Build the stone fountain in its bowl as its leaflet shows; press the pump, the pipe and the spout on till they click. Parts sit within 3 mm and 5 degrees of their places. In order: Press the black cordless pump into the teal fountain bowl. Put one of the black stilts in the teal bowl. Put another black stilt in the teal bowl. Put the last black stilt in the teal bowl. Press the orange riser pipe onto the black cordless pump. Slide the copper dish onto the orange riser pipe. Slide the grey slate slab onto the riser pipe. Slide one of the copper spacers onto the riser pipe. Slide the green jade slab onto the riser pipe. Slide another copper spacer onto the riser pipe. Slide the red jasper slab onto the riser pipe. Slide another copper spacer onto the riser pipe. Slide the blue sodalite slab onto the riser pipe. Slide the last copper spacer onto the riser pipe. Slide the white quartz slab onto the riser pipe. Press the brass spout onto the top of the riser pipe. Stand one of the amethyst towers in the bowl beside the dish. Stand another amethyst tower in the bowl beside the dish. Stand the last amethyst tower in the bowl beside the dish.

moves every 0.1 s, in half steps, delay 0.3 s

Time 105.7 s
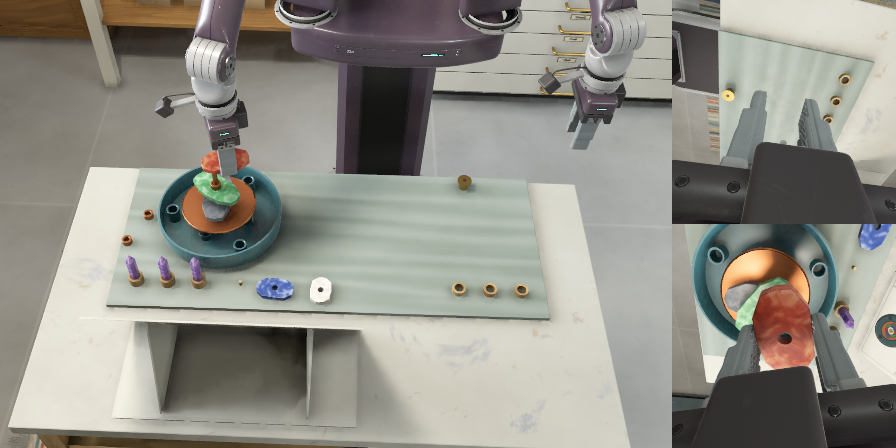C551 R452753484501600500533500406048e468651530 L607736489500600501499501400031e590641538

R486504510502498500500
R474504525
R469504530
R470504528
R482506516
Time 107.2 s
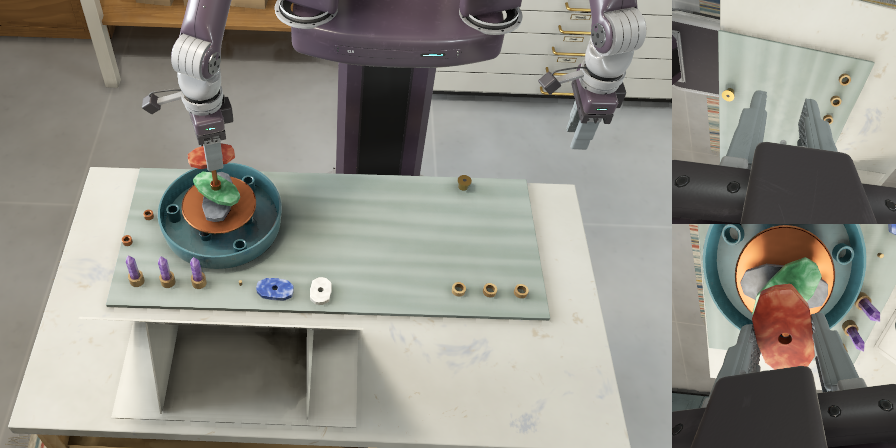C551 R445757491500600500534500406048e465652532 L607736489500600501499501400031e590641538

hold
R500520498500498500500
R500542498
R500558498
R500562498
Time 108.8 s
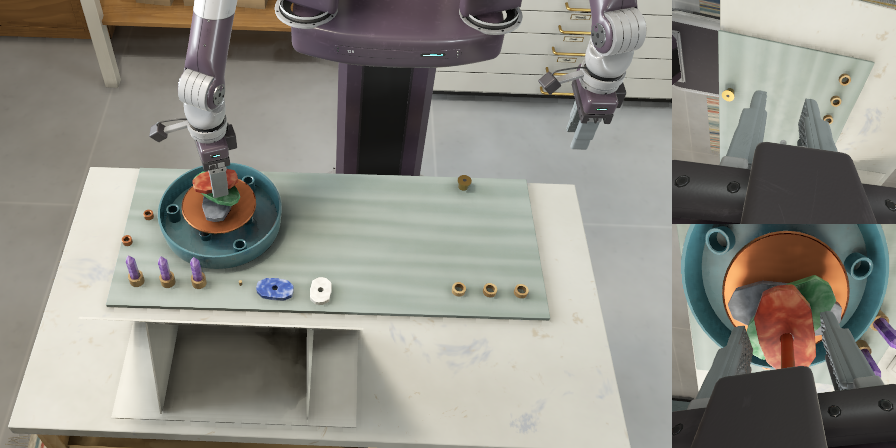C551 R445773492500600500535500406063e461661525 L607736489500600501499501400031e590641538

R441476502500516500500
R417484500502522500500
R399496502502526500481
R394516503500528500500
R401540502500528500500
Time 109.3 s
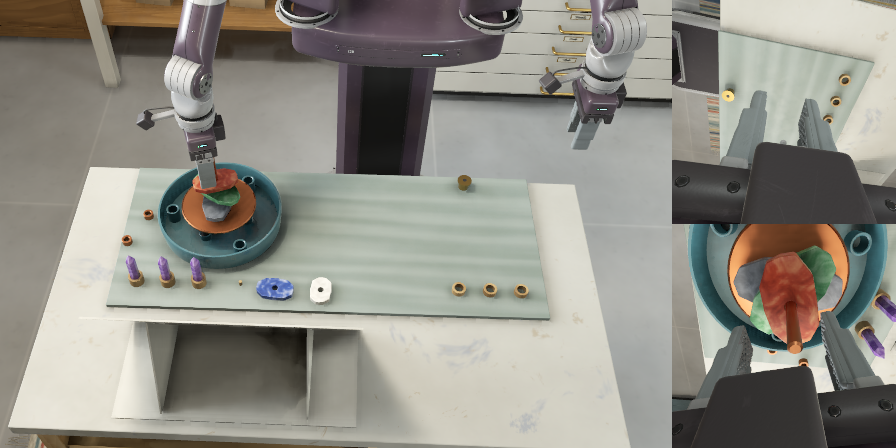C551 R436766492500600500527500404063e456659529 L607736489500600501499501400031e590641538

R419566500500522502500
R439588499500516502500
R464600499500510502500
R482600497
R494580497499502504500
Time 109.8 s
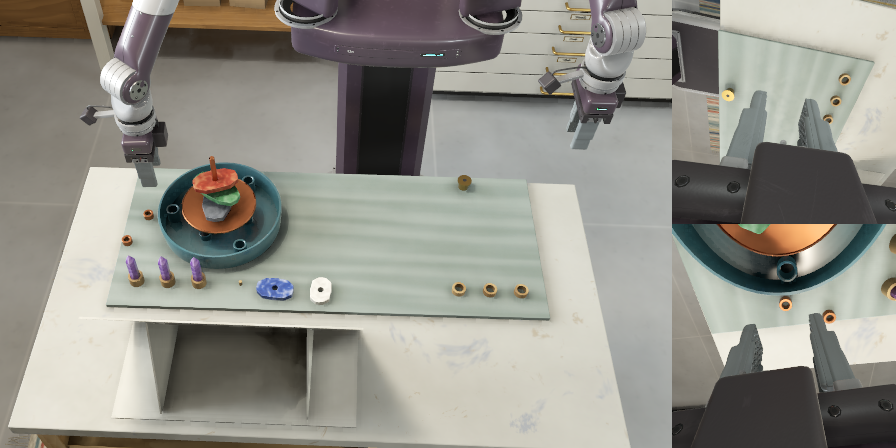C551 R411776493501600500503500400044e440673526 L607736489500600501499501400031e590641538

R498552498
R501526496
R501510496
hold
hold
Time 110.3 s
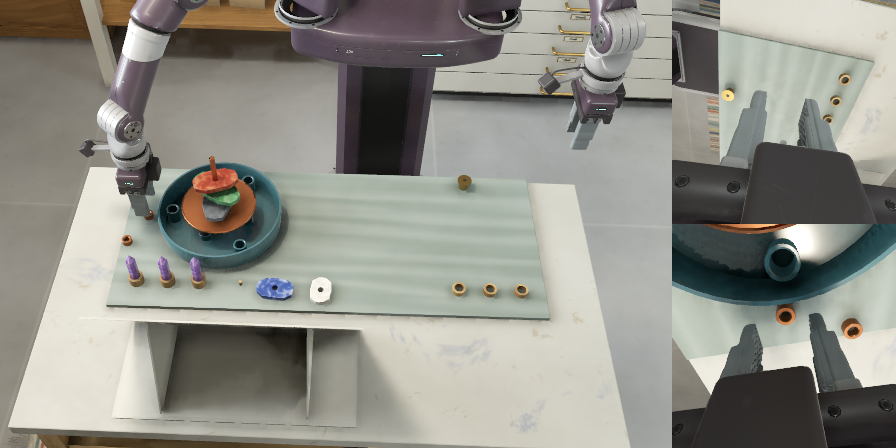C551 R407796493500600500500500400044e436686523 L607736489500600501499501400031e590641538

hold
hold
hold
R503502496
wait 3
R501518496500500500494
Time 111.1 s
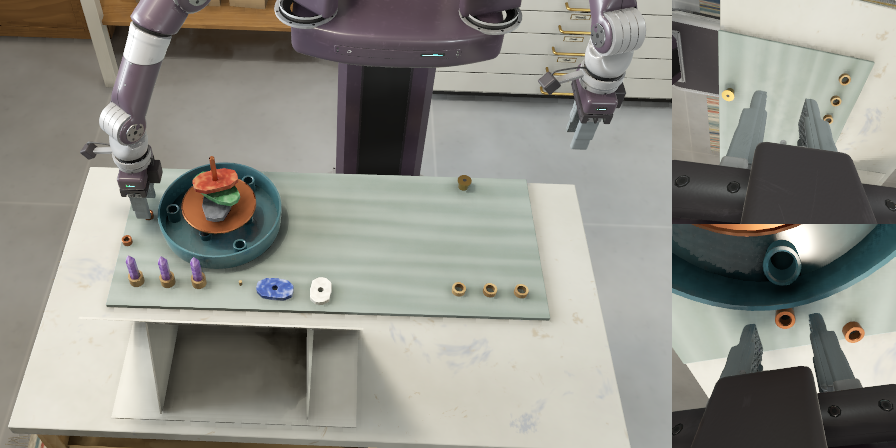C551 R407796493500600500500500400044e436686523 L607736489500600501499501400031e590641538

R501530496
R501534496
R499532496
R501522496
R500510498500500500462
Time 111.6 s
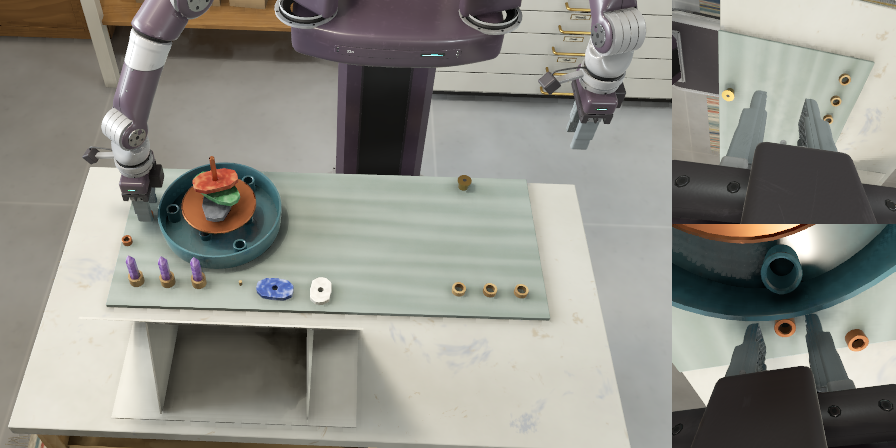C551 R407801493500600500500500400038e435690522 L607736489500600501499501400031e590641538

hold
R501504496
hold
R501500496
R501484496
R498464498
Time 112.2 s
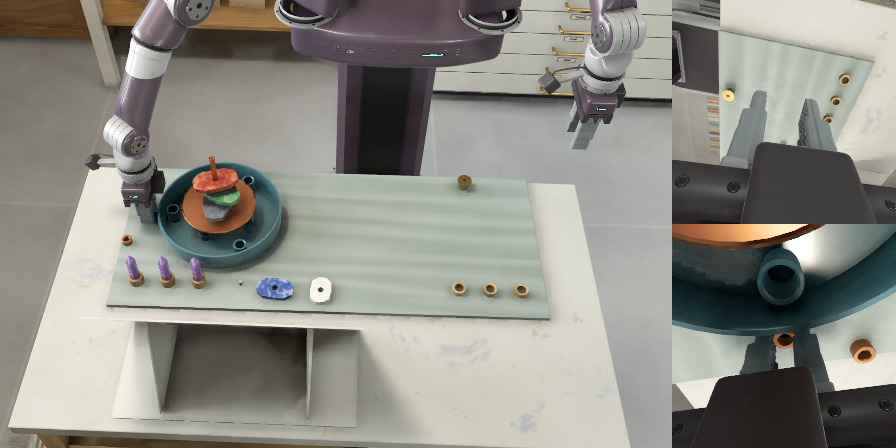C551 R407804493500600500500500400019e435693521 L607736489500600501499501400031e590641538

R500434498
R502406498
R510394497
R517392496
R529396496
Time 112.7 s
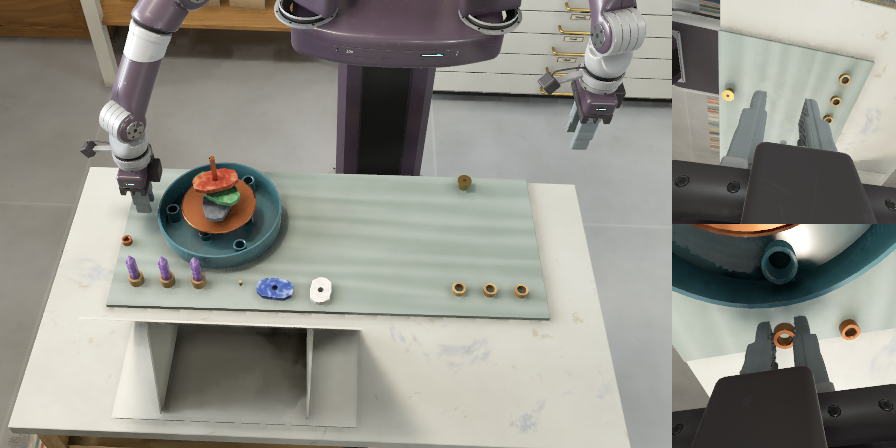C551 R407789493499600499500499400019e438680524 L607736489500600501499501400031e590641538

R543402496
R561412495
R578424495
R592442495
R602458492
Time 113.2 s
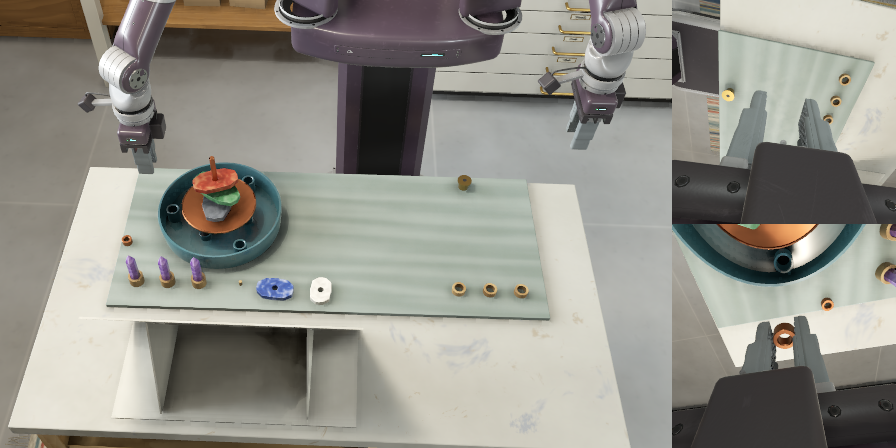C551 R417761493499600499500499400019e449659531 L607736489500600501499501400031e590641538

R604476493
R598490494
R569508496
R537522495
R513520496
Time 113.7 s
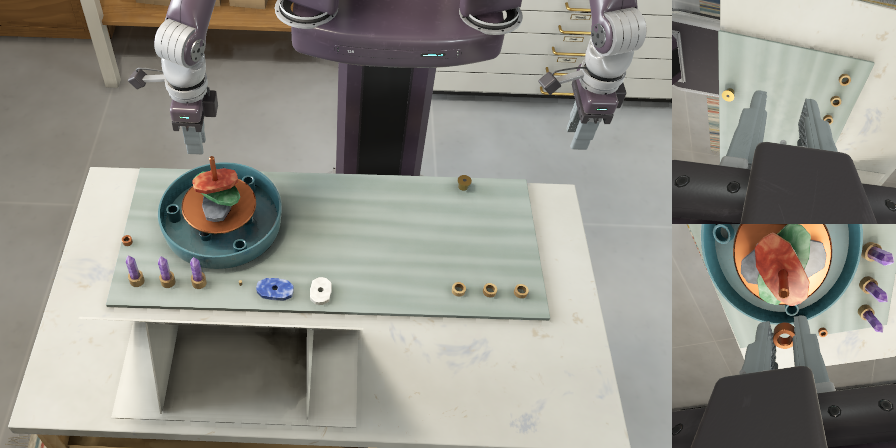C551 R444750492499600500500500400019e466648536 L607736489500600501499501400031e590641538

hold
L500502498
hold
R499502496
R487506492
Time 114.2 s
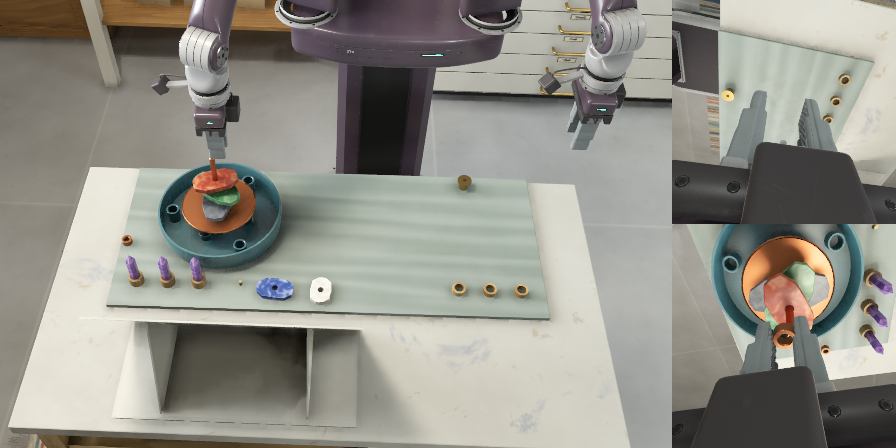C551 R448753492500600500500500400019e467649535 L607736489500600501499501400031e590641538

R477508489
R483510490
R495510495
R498508498
R500508498
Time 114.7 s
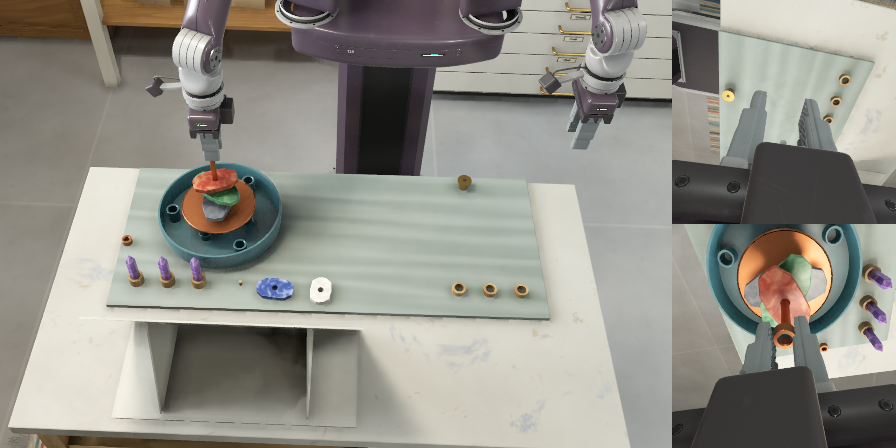C551 R445754491500600500500500400019e465650533 L607736489500600501499501400031e590641538

R501512496
R501514496
R501514496
R500512498
hold
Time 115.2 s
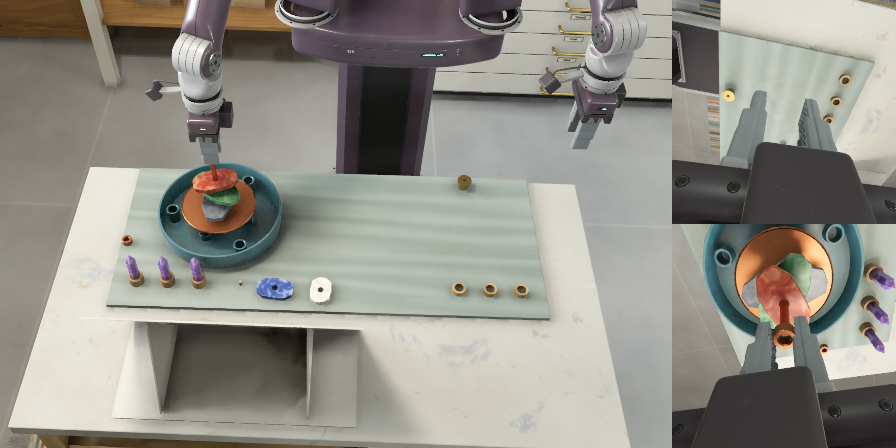C551 R445756491500600500500500400019e465652532 L607736489500600501499501400031e590641538

R499504496
hold
hold
R500518498
R500534498
R499546496
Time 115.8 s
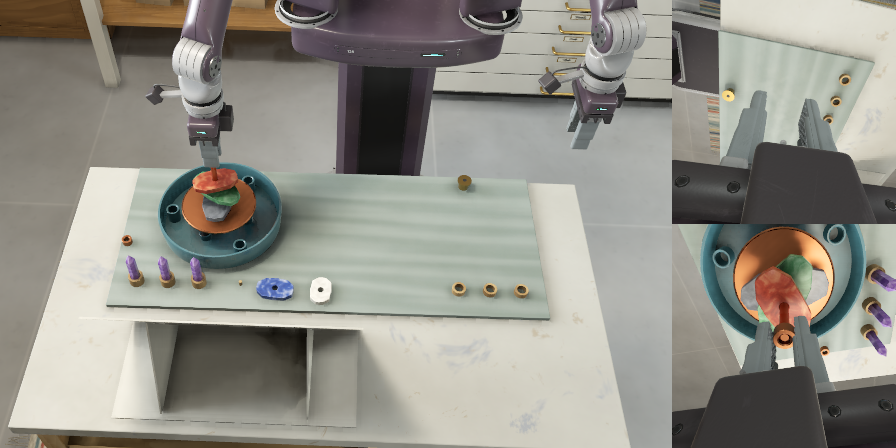C551 R445757491500600500500500400019e465652532 L607736489500600501499501400031e590641538

R499552496
R500544498
R500528498
R500516498
R500510498500502500514
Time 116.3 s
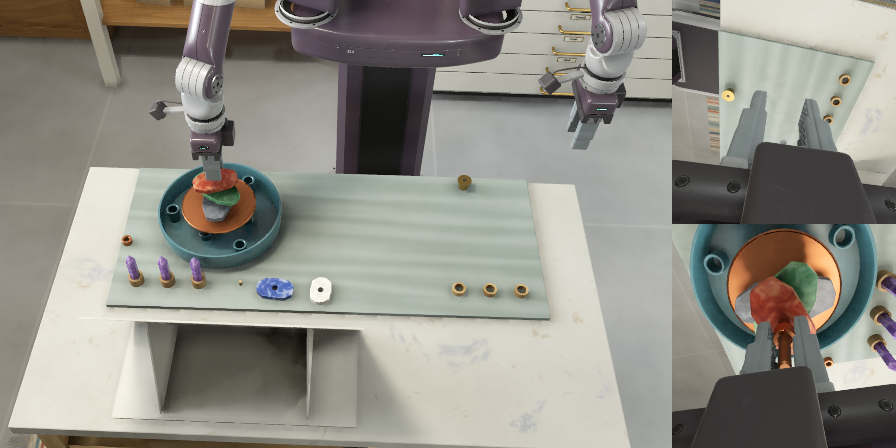C551 R445768491500600500500500400019e462658527 L607736489500600501499501400031e590641538

R501506496500502500512
hold
hold
R498498498
R498480498
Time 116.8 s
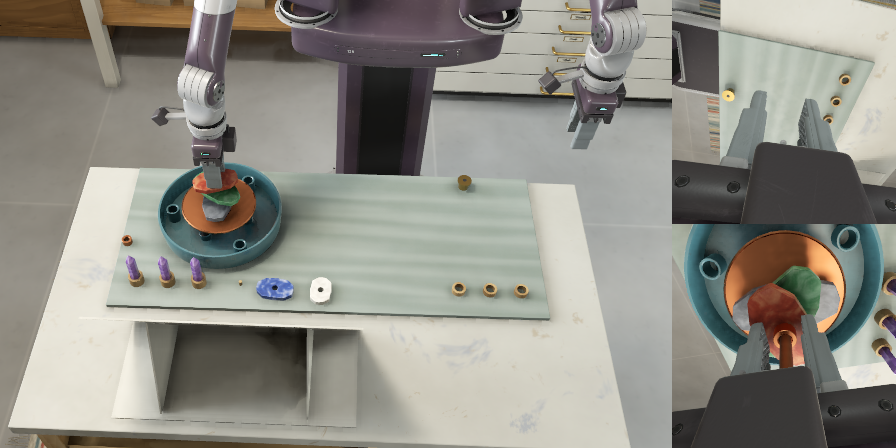C551 R445771491500600500499500400031e462660526 L607736489500600501499501400031e590641539

R501460496
R503442494
R508434487
R527466468502502500500
R548508446502504500536
R561544430500504500500
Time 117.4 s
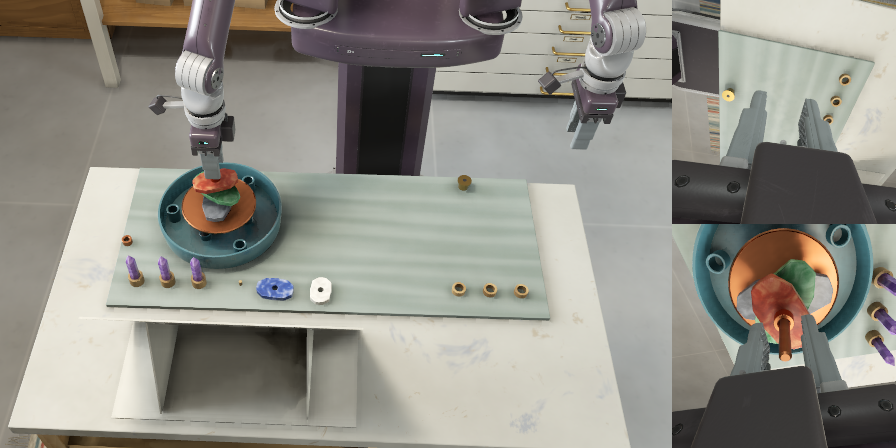C551 R445760491500600500499500400031e465652531 L607736489500600501499501400031e590641539

R566562419500504498500
R567566417500506498500
R565568414498506500500
R557568411496506499500
R549572410496506499500
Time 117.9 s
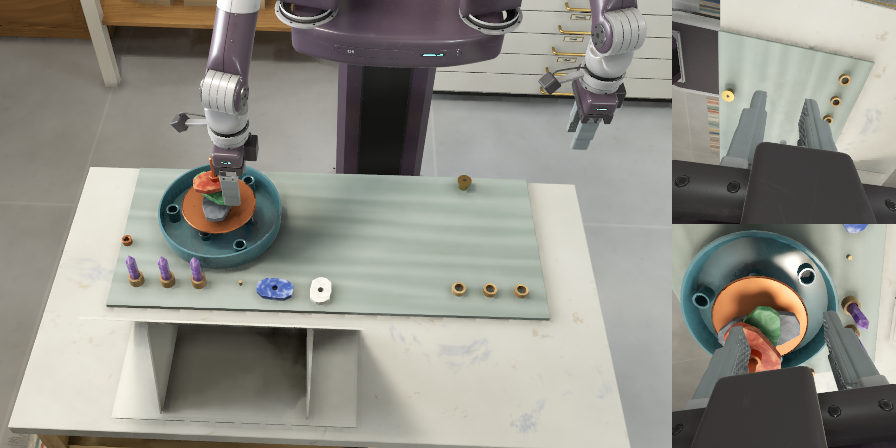C551 R460766475500600501495501400067e472664517 L607736489500600501499501400031e590641538

R538586419498504498500
R526596435498504498500
R512584461
R503562482
R501534490
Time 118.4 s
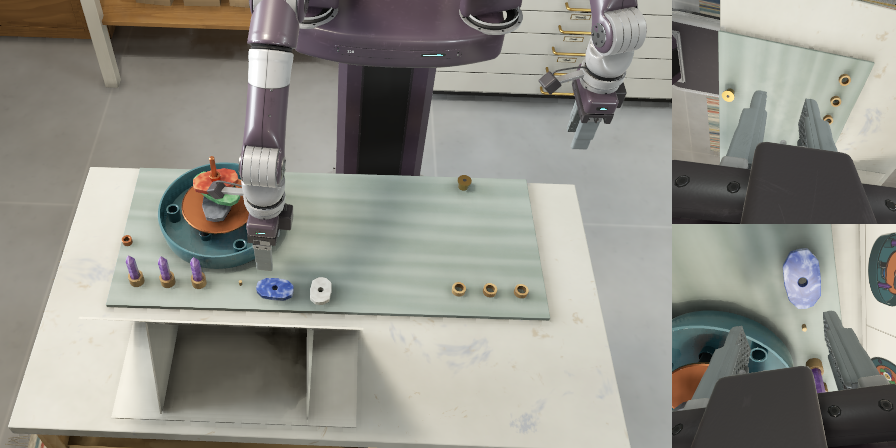C551 R474786453500600502490502400067e478689501 L607736489500600501499501400031e590641539

hold
hold
hold
hold
hold
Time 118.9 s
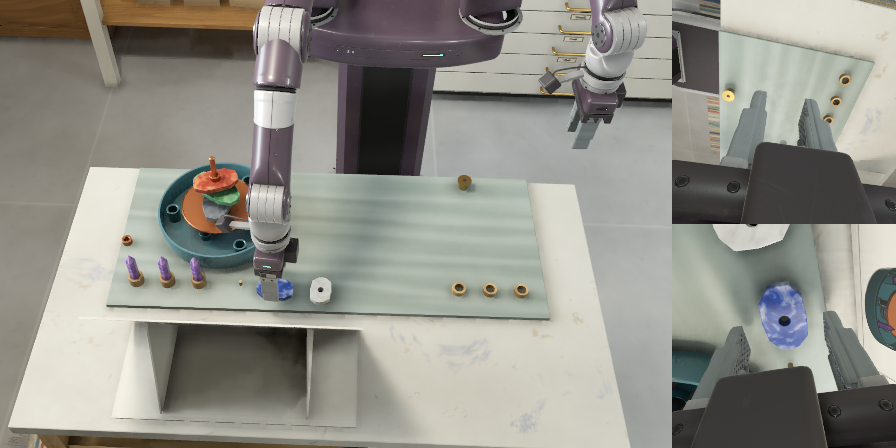C551 R475796450500600500489500401067e478696499 L607736490500600501499501400031e590640539

R497504493
hold
hold
hold
R501518496
R500532498500498500500
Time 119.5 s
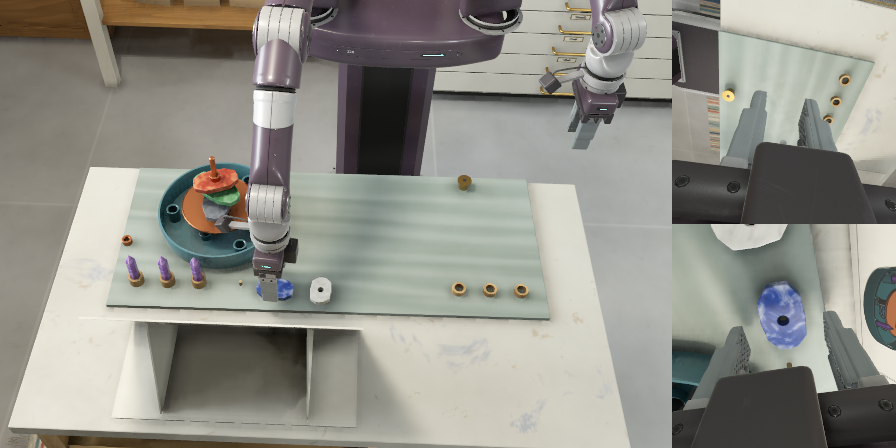C551 R475796450500600500489500401067e478696499 L607736489500600501499501400031e590641539

R501536496
R499532494
R499522496
R501512496500500500460
R501506496500500500460
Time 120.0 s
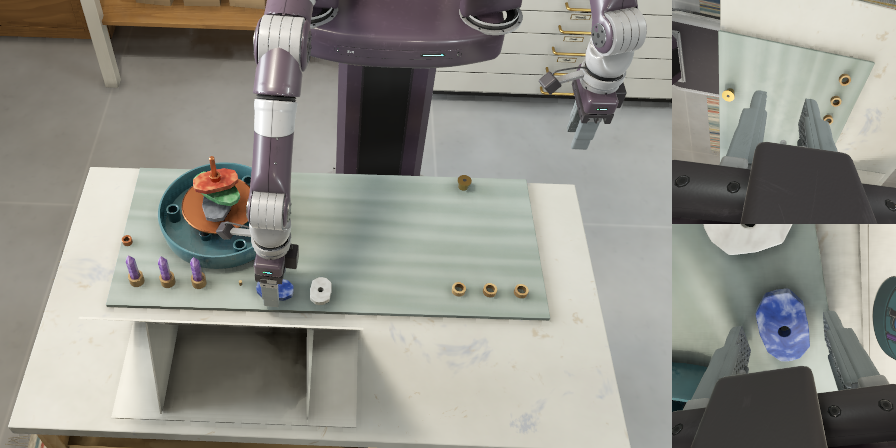C551 R475803450500600500490500400067e478701499 L607736489500600501499501400031e590641539

R499504494500500500460
R499504494500500500490
R499502496500500500490
R496484499500504500490
R493462505500514500500
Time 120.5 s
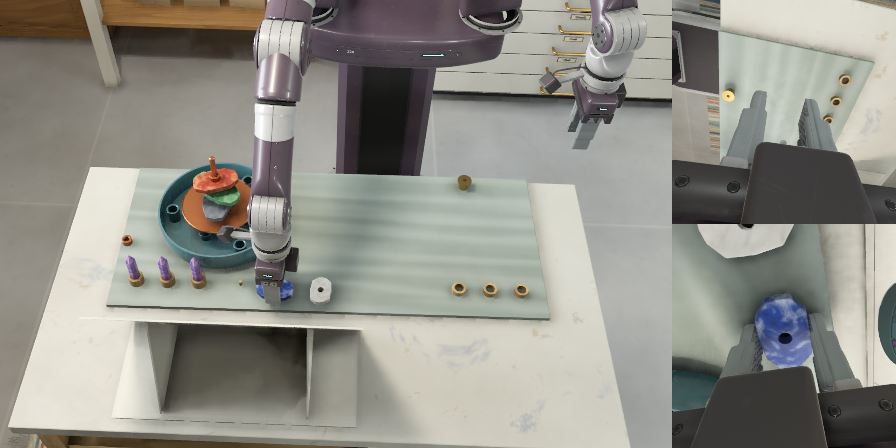C551 R475804450500600500490500400044e478702499 L607736489500600501499501400031e590641539

R481438519502538500500
R469420536502562500500
R463414545502572500500
R461414549502574500500
R461414549502576498500
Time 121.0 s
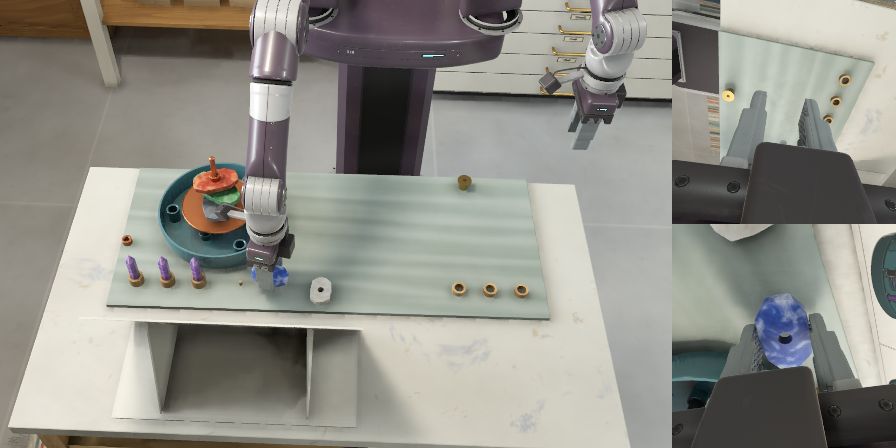C551 R471790455500600499463499407044e476687503 L607736489500600501499501400031e590641539

R461412547502576498500
R461412547504576499500
R461414547504576501500
R463420547502576500500
R463428547502574498500
